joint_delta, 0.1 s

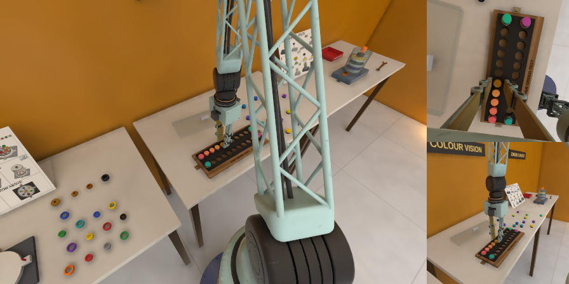R joints 26 40 132 -2 8 -114, 535 -245 919, 0 0 -100, -100 0 0, 38. Torso joints 218. Camera 43 165 1645, 53 -38 -76, -58 -81 0

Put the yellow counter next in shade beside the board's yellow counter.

R531489492506520464500
